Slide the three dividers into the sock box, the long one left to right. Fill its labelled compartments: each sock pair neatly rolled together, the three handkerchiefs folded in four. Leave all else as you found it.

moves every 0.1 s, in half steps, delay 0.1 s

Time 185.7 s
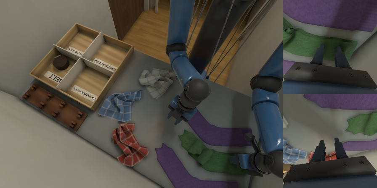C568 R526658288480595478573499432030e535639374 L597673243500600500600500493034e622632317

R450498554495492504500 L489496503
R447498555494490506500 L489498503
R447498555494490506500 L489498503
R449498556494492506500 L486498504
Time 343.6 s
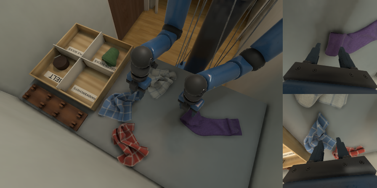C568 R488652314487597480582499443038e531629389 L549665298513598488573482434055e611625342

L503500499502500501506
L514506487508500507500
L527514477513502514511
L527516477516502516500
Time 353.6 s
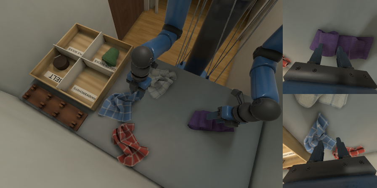C568 R488652314487597480582499443038e531629389 L576666287475597506594525477042e632629350

L503522499494496483500
L502522501
L502522501501500498500
L500522500
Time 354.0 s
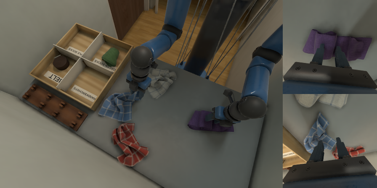C568 R488652314487597480582499443038e531629389 L577671287483599503596517478035e631629350

L500522500
L499522502
L500512500
hold
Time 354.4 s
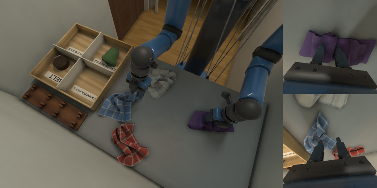C568 R488652314487597480582499443038e531629389 L577675287483599504596517478035e632629350

hold
hold
L497502501500500500493
L495502501500500500487
L495500501
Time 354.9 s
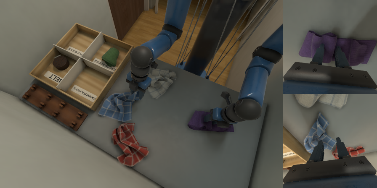C568 R488652314487597480582499443038e531629389 L576675287483598504596517478034e632629350

L495500501500500500481
L495500501
L496500500500500500492
L495500501500500500492
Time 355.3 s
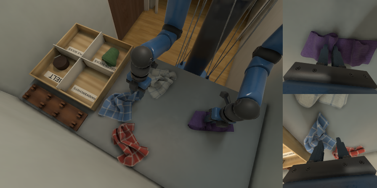C568 R488652314487597480582499443038e531629389 L575675288483598503596517478008e631629350

L495500501
hold
L499502502
hold
hold
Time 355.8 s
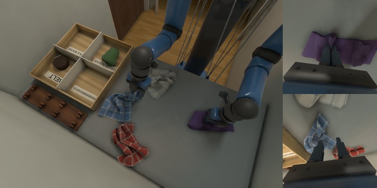C568 R488652314487597480582499443038e531629389 L574675288483598503596517478008e631629350

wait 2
L487486502498506492500
L474472506497512485500
L466470506496516484500
L466476506496516484500
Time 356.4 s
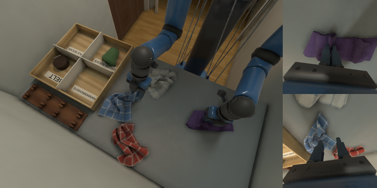C568 R488652314487597480582499443038e531629389 L571671289490600503596510472008e627628346

L464480509495516485500
L463484511494518487500
L462488513495518488500
L459488515496518491500
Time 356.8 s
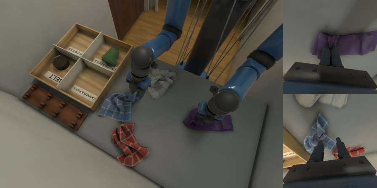C568 R488652314487597480582499443038e531629389 L563667291501600499591498460008e620627342

L460492516496518491500
L462496517494518490500
L463500520494518490500
L465504524494516490500
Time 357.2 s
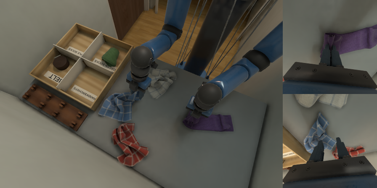C568 R488652314487597480582499443038e531629389 L554666295509599494585489448008e613625341

L469508526493514492500
L472512525494514494500
L472514525495516493500
L475514523493516492500
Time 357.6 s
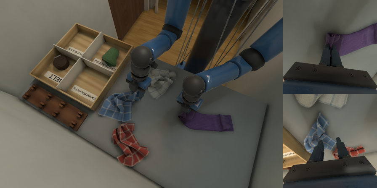C568 R488652314487597480582499443038e531629389 L547668300514598488577481439008e608624342

L478514522492510493500
L480514518494506494500
L482516515494506494500
L485516514494504494500
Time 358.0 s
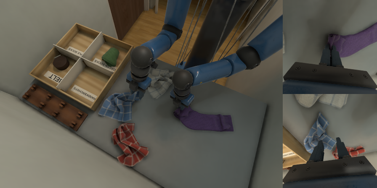C568 R488652314487597480582499443038e531629389 L542671304519596482571474435008e605623344

L492508509498502496500
hold
L500500500
hold
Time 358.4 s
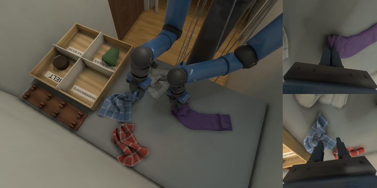C568 R488652314487597480582499443038e531629389 L541673306521596480569471434008e604623344

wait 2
L500500500498500499504
L499500502499500497515
L498500503499500497500
L498498503498500499521
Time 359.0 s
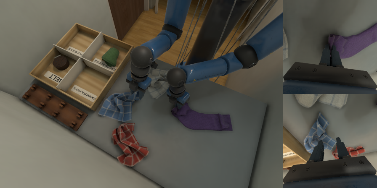C568 R488652314487597480582499443038e531629389 L540673306522595480569470434008e603623344

L493498508500500500500
L490498510502500501513
L489494512502500504500
L490492510504500505507
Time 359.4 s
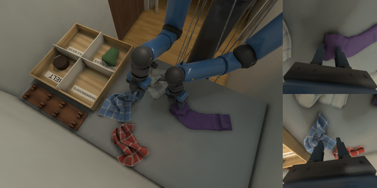C568 R488652314487597480582499443038e531629389 L539673308522595480569470434034e602622344

L494488506506500506500
L500482500508500509507
L505476496510500510500
L509472492508500509500
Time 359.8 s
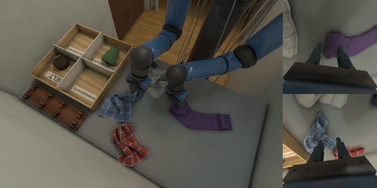C568 R488652314487597480582499443038e531629389 L538669309516598485571478433048e604623344

L506482494
L501494498502500501500
hold
L500500500
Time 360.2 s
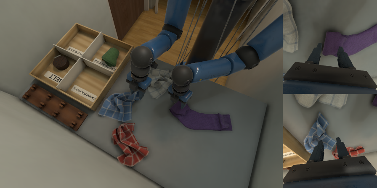C568 R488652314487597480582499443038e531629389 L539666308513598488572482432048e605623343

hold
hold
L504510498502502501500
L505520496502504501500
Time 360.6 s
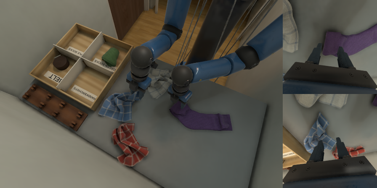C568 R488652314487597480582499443038e531629389 L539667307512599488571483432048e605623343

L503524495502504501500
L502524497502504501500
L501520498
L500518500
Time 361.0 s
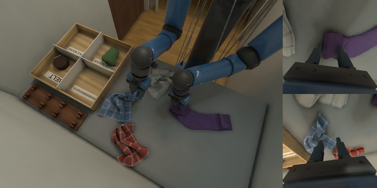C568 R488652314487597480582499443038e531629389 L539672307512599489569484430048e606624343

L500516500
L500514500
L500508500
hold
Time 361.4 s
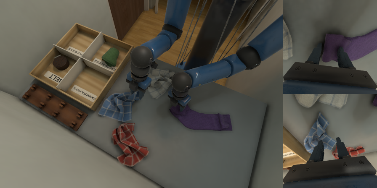C568 R488652314487597480582499443038e531629389 L540675307512599489569484430048e606624343

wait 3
L502502501501500503491
L504500498
L506498494500500500483
L506498494
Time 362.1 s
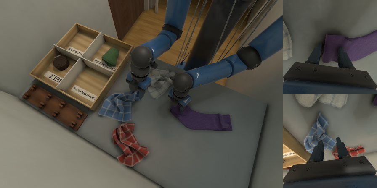C568 R488652314487597480582499443038e531629389 L540675306511599489570485430048e607624343

L506500494500500500475
L507500492
L507500492500500500490
L507500495
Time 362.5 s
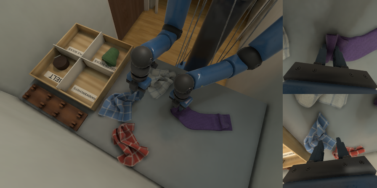C568 R488652314487597480582499443038e531629389 L541675305511599489569485430017e608624343

L507502495500500500493
L507502492500500500493
L507502492
L506504494
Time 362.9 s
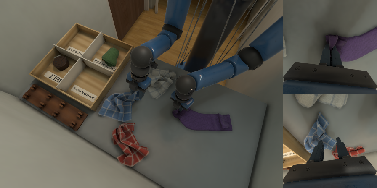C568 R488652314487597480582499443038e531629389 L543676303511599489569485430008e609624343

hold
hold
hold
hold
L503490499504500505500
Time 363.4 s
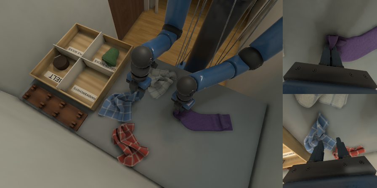C568 R488652314487597480582499443038e531629389 L543676303511599489569485430008e609624343

L504480498509498508500
L504476498510498510500
L505476496512500511500
L507480495514500515500
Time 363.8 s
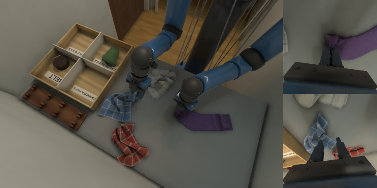C568 R488652314487597480582499443038e531629389 L544671302503600497571496429008e611625342

L508484493518498520500
L509484492522500522500
L511484488522500522500
L512488486520500521500
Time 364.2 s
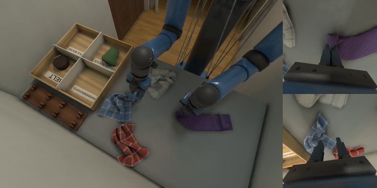C568 R488652314487597480582499443038e531629389 L546667300487598512570518431008e616626340

L511492488520500521500
L511496488521500519500
L511502488521500519500
L511504488518500520500
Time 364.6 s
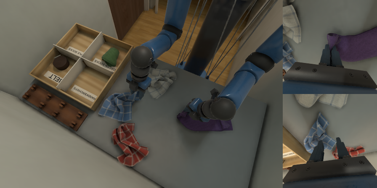C568 R488652314487597480582499443038e531629389 L549667297473592527566539435008e619626338

L513506489518500520500
L510508490518500520500
L509508492519500518500
L507510492518500517500
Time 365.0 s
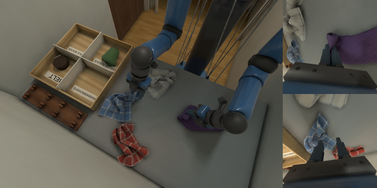C568 R488652314487597480582499443038e531629389 L551668295460582540558557442008e622626336

L506514494514500515500
L505516496513500514500
L504516498514500512500
L504510498509500508500
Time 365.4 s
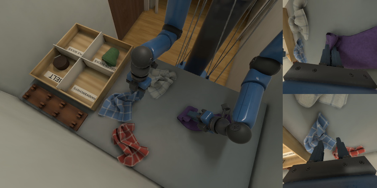C568 R488652314487597480582499443038e531629389 L552672294451572549551569449008e622626334

hold
L500500500
hold
hold
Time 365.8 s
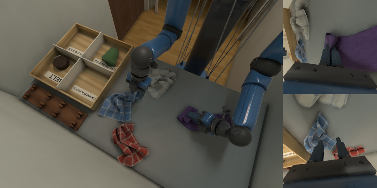C568 R488652314487597480582499443038e531629389 L552672294450571550550570450008e622626333

hold
L504502498502498504500
L508504493505498507505
hold
L502500497502500501510
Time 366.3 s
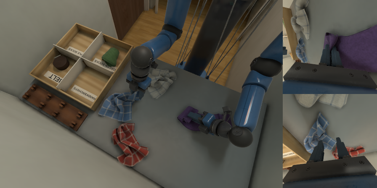C568 R488652314487597480582499443038e531629389 L553673293447568551549573452008e623626333

hold
L503500499500500500504
L504498498
L505498496498500499503
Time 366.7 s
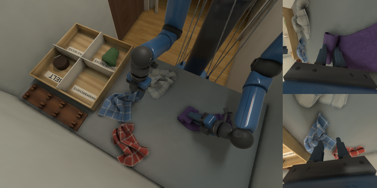C568 R488652314487597480582499443038e531629389 L554673293447568551549573452022e623625333

L506496494
L508496493499500497500
L510496490498500496500
L511498488496500495500
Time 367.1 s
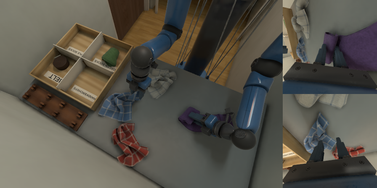C568 R488652314487597480582499443038e531629389 L555672291448569550550572452025e623625332

L515498486496500495500
L516498484496500495503
L515496486496500495500
L510496490494500494506
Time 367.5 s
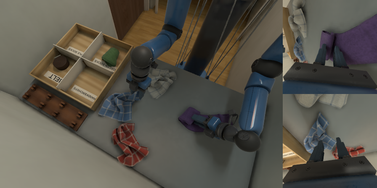C568 R488652314487597480582499443038e531629389 L559672288451573548552569449025e623625331

L507496492490500490500
L504494498484500484504
L504488498481500482500
L504484498481500482504
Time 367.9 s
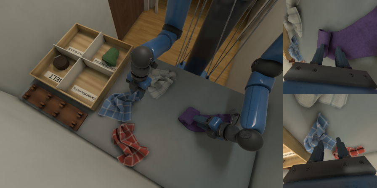C568 R488652314487597480582499443038e531629389 L560670287458581541558558443035e623626333

L501482498483500481500
L500480500483500481503
L501476498482500483500
L500474500484500484500
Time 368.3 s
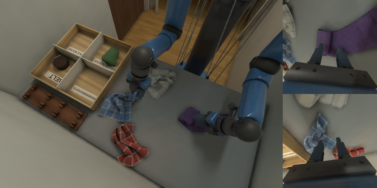C568 R488652314487597480582499443038e531629389 L560666286470591528565541436042e621626335

L502482501490500490500
L500494500
hold
hold
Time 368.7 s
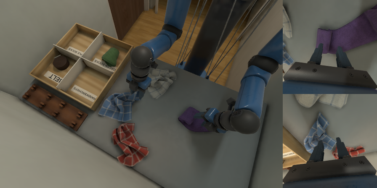C568 R488652314487597480582499443038e531629389 L560663286476594522568533434042e621626336

hold
hold
L484502516490502490500
L469504530480502479503
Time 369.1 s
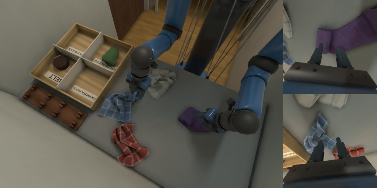C568 R488652314487597480582499443038e531629389 L559663287479596520568529433042e620626336

L467504534477500475500
L470506529479500476500
L474508524478500478500
L480508518478500478500
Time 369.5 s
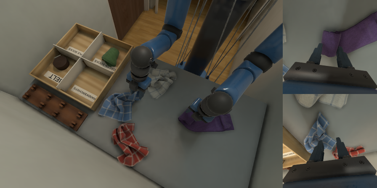C568 R488652314487597480582499443038e531629389 L552665294497600503571504430045e615626340

L486510513478500478500
L492510507480500479500
L495512504486500485500
L498516503
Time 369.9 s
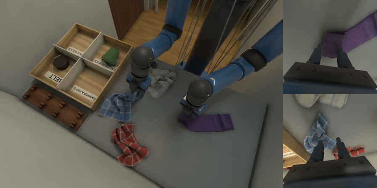C568 R488652314487597480582499443038e531629389 L550667296512599489570484431045e611625341

L499522502499500497500
L499524502498502499500
L499526502497502498500
L500528500
